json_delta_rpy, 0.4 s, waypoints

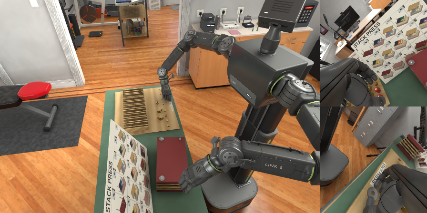R 334 -419 6, 0 1 -100, 9 100 1, 13, tips 14 22 90, 14 58 91, 5 37 62, -8 34 55, -18 33 50. L 541 304 267, 0 0 -100, -99 17 0, 34, tips 12 -16 104, 17 -62 106, 4 -62 105, -11 -63 102, -23 -65 92. Base. Camera 744 572 922, -24 -70 -68, -94 35 -2

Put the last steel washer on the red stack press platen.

{"right": {"position": {"x": -0.1, "y": -0.9, "z": -1.2}, "grip": 0.11, "thumb": {"thumb_x": -0.1, "thumb_y": -0.2, "thumb_z": 0.1}, "index": {"index_x": 0.4, "index_y": -3.9, "index_z": 0.1}, "middle": {"middle_x": 0.0, "middle_y": 0.0, "middle_z": 0.1}, "ring": {"ring_x": 0.0, "ring_y": 0.1, "ring_z": 0.1}, "little": {"little_x": 0.2, "little_y": 0.0, "little_z": 0.1}}, "left": {"position": {"x": 0.2, "y": -0.6, "z": 0.1}, "grip": 0.42, "thumb": {"thumb_x": 0.0, "thumb_y": -0.1, "thumb_z": 0.0}, "index": {"index_x": 0.0, "index_y": -0.3, "index_z": 0.0}, "ring": {"ring_x": 0.0, "ring_y": 0.1, "ring_z": 0.0}, "little": {"little_x": 0.0, "little_y": -0.3, "little_z": -0.2}}}
